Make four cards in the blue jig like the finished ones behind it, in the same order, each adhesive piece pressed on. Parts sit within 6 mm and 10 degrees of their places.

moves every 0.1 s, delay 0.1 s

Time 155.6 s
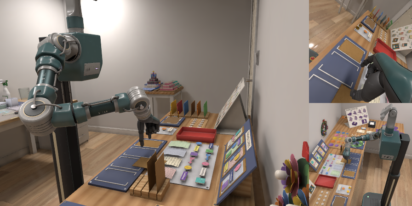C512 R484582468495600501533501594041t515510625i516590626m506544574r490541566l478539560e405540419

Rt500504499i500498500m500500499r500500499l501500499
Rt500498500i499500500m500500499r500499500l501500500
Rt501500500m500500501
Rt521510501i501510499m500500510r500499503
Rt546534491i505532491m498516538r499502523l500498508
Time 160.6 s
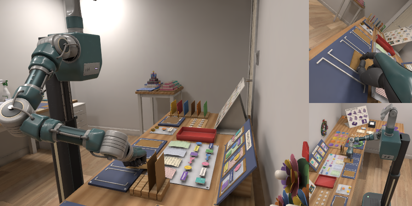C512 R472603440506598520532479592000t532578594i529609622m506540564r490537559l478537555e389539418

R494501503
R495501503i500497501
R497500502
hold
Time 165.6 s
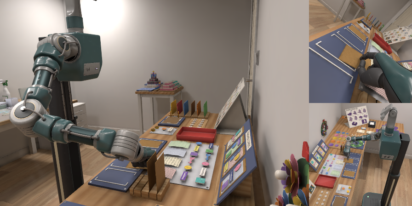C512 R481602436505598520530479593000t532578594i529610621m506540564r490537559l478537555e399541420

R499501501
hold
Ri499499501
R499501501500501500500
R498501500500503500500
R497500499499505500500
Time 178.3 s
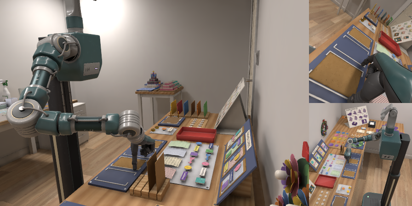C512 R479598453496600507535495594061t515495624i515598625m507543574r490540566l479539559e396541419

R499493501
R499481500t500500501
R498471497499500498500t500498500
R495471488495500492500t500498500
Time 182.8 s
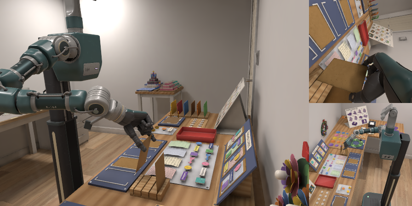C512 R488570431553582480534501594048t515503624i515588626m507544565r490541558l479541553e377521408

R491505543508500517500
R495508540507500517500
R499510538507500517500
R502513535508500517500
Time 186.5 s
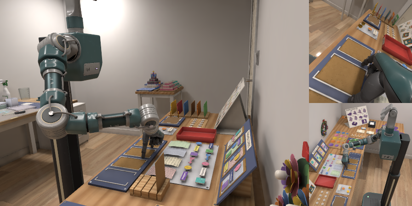C512 R486598476480598508534499594060t515495624i515598625m507544571r490541562l478540556e412546427

Rr500500502
Rm500500501r500500502
Rl500500502
R499499501t500498500i500502500
R499497501i500503500
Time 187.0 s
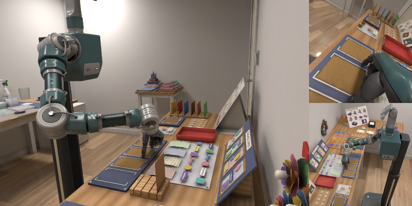C512 R486598476480598508534499594060t515495624i515598625m507543574r490540566l478540559e412546427

R499492501
R499481499499500499500
R498472495498500497500
R493473485496500491500
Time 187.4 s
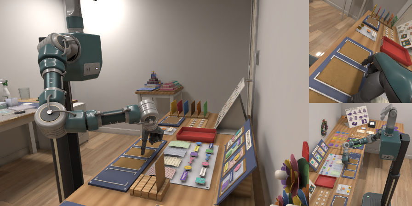C512 R486591475482598506534500594063t515494624i515600625m507543574r490540566l478540559e412544425

R489480474494500486500
R487485469493500483500
R487487468492500482500
R488488468492500483500
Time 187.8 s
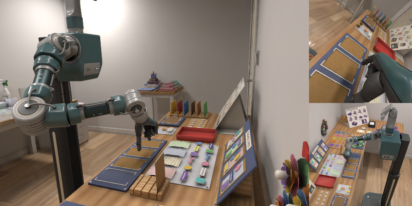C512 R482583462506600498534500594063t515494624i515600625m507543574r490540566l478540559e397537416

R490488468492500483500
R493489466492500482500
R496491465492500482500
R501493463492500483500
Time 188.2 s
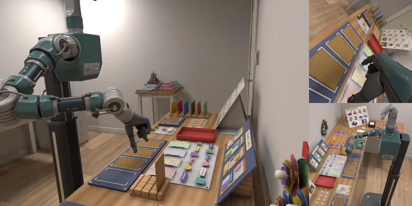C512 R481579446533594488534500594063t515494624i515600625m507543574r490540566l478540559e381526410

R505494461492500483500
R509495459493500482500
R510496459493500482500
R511497458492501482500
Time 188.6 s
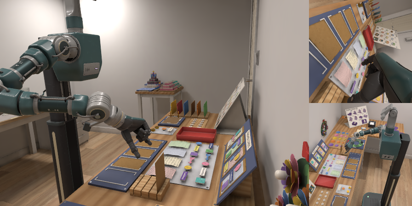C512 R487576426559578479534500594063t515494624i515600625m507543574r490540566l478540559e374521409

R511497460492501483500
R509497466493500485500
R507498475494500489500
R503499488497500494500
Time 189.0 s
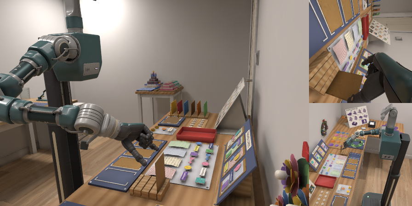C512 R492575413572564474534500594063t515494624i515600625m507543574r490540566l478540559e372528414

R501498497
hold
R500499502499500500500
hold
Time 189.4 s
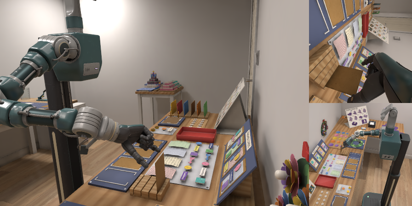C512 R492574412573562473534500594063t515494624i515600625m507543574r490540566l478540559e372529414

hold
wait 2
R509503498
R518506494
R522506493
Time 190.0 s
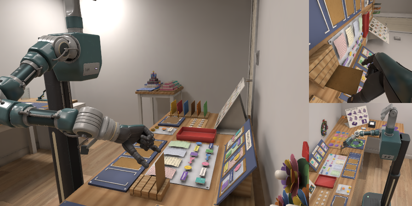C512 R495575411573562473534500594063t515494624i515600625m507543574r490540566l478540559e376531415

R520505493
R511504496
Rt500504500i500496500
R498500501500500500500t500509500i500490500
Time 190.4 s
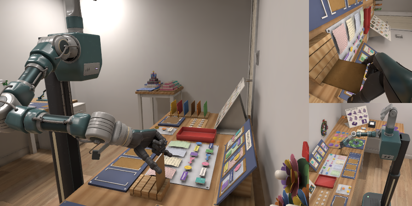C512 R502578409573562473534500594061t515495624i515599625m507543574r490540566l478540559e382535416

R499500502t500512500i500487500
Rt500512500i500488500
R500500501t500503500i500497500r500500499
Rt500505501i500494501m500500497r500500497l501500498
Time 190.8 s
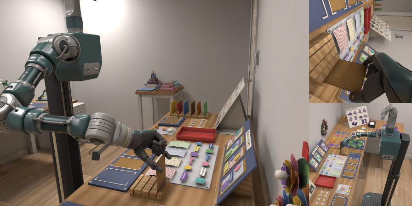C512 R502578409573562473534500594046t515505624i515588625m507543574r490540566l478540559e382535416

hold
Rt501509500i501491500m500500497r500500497l501501497
R499498502i501492500m500500497r500500497
R499495502
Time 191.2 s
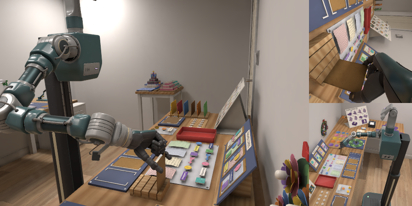C512 R502578409573563474534500594045t515505624i515587625m507544570r490540562l479540556e382535416

R500485501t500508500m500500497r500500497l500500498
R498476502500500501500
R491475505502500504500m500500497r500501497l500500498
R483481510504500508500
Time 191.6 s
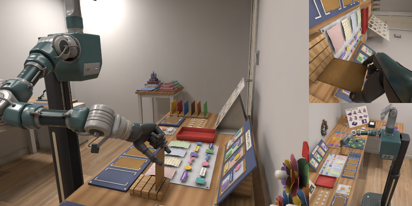C512 R500570409572565474534500594044t515506624i515587625m507544567r490541559l478541554e380529413

R475490515505500513500
R470498518506500516500e488468487
R468502519507500517500e489469489
R469503519507500517500e491474492
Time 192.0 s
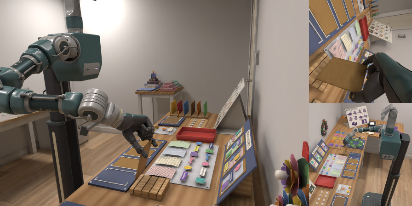C512 R487569415555581479535500594044t515506624i515587625m507544565r490541558l478541553e375516407

R471504518508499517500e495480494
R473506517508499516500
R479508514507500517500
R484510512507500517500
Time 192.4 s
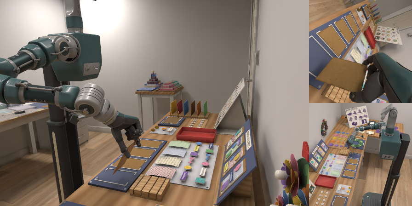C512 R474572422533594488534500594044t515506624i515587625m507544565r490541558l478541553e374510405

R490513509507500517500
R493516508507500517500
R495517507507500517500
R496517507507500517500
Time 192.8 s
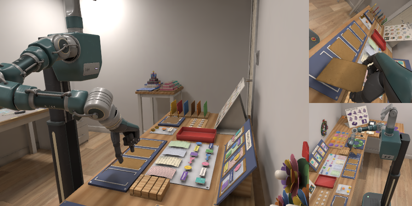C512 R470579425508600497534500594044t515506624i515587625m507544565r490541558l478541553e382518406

R496517507507500517500
R496516507507500516500
R496513506505500513500
R497510504504500510500
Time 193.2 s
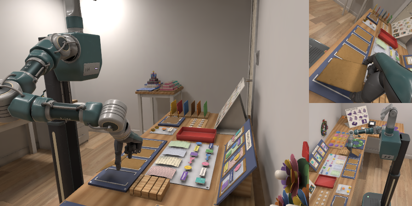C512 R467586428484599506534500594044t515506624i515587625m507544565r490541558l478541553e391525409

R498505503
R499501502
hold
hold
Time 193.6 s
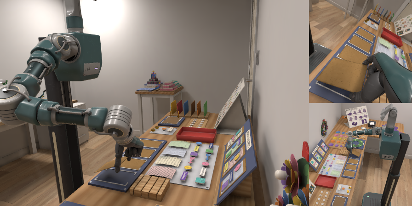C512 R467587428480598508534500594044t515506624i515587625m507544565r490541558l478541553e393527410

R503509500497500501500
R506518500495501502500
R505516501
R501510501
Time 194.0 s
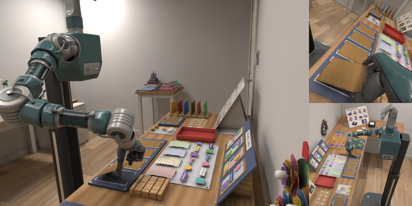C512 R469593427478597504535504594044t515506624i515587625m507544565r490541558l478541553e395529411

R499506502
R499505504
R499505503502500499500
R498506501504500498500
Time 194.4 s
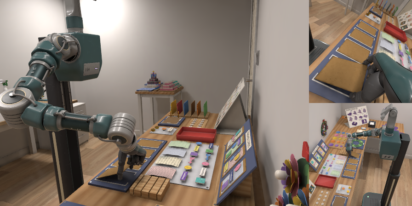C512 R468596428479598506535502594044t515506624i515587625m507544565r490541558l478541553e396531412

R498506499504500498500t502507500i500493500m500501499r500501499l500501499
R498505499t502506500i500495500
Rt500502500i500498500m500500501r499500500l501500500
Rt500499500i501500500m500499501r500499501l500499501
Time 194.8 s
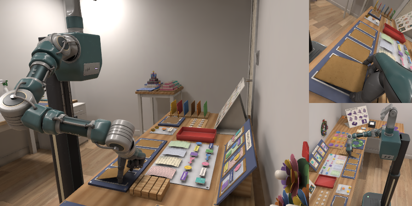C512 R468598428480598509535499594045t515505624i515588625m507544565r490542558l478541552e395532412

Rt500498500i501501500
R499500501t500498500i500501500
R499500501t500498500i500502500
Rt501494500i500506500m500500501r500500501l501500501
Rt501492500i500509500m500500505r500500504l501499503
Rt500495500i500506500m500500506r500499504l501499504
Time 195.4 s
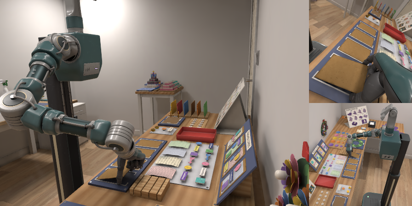C512 R468598428480598509535499594054t515500624i515594625m507543566r490541559l478540554e395532413

Rm500500506r500499504l500499504
Rr500499503l500499502
Rr500500502l500500502
Rm500500501r500500502
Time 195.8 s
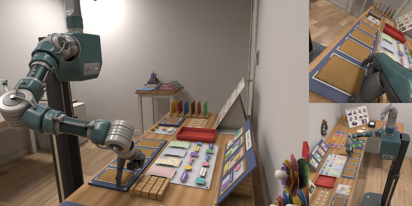C512 R468598428480598509535499594059t515496624i515598625m507543573r490540565l478539559e395532412

hold
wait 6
R499496501t500508501i500492501
R500492502t500514501i500486501
R502482504t500513500i500487500
